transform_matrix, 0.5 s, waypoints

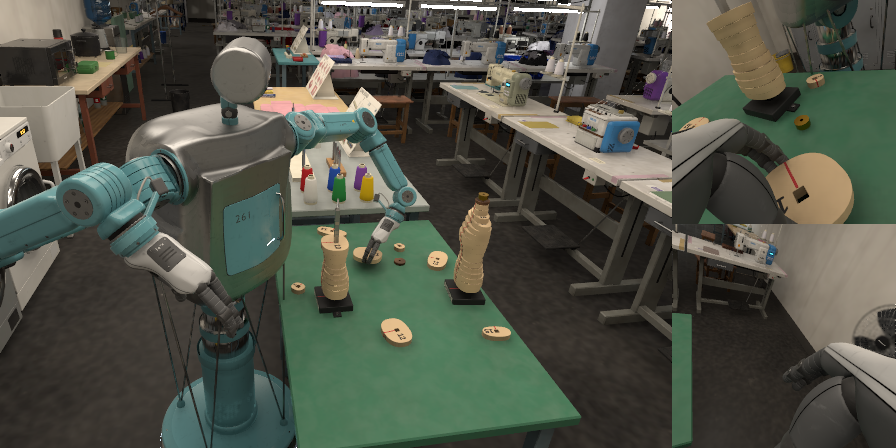R 418 -400 423, 0 31 -95, 100 0 0, 96, tips 15 -11 123, 21 103 125, 4 104 125. L 223 459 43, -30 -7 -95, -24 97 0, 73, tips 15 -1 125, 21 -90 126, 4 -88 125. Base. Camera 881 -776 866, -48 75 -46, 83 56 4
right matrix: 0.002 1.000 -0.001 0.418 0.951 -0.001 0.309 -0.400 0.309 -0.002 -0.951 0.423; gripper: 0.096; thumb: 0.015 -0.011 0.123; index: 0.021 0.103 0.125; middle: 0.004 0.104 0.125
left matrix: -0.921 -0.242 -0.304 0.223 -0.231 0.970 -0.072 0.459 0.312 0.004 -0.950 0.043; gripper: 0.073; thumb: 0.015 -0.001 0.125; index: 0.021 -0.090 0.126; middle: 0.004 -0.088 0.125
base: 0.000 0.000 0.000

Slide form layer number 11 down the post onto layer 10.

right matrix: 0.002 1.000 -0.001 0.418 0.951 -0.001 0.309 -0.401 0.309 -0.001 -0.951 0.423; thumb: 0.015 -0.012 0.124; index: 0.021 0.105 0.125; middle: 0.004 0.105 0.125
left matrix: -0.942 0.138 -0.306 0.302 0.132 0.990 0.040 0.364 0.309 -0.003 -0.951 0.175; gripper: 0.058; thumb: 0.015 -0.032 0.123; index: 0.020 -0.071 0.126; middle: 0.004 -0.075 0.123
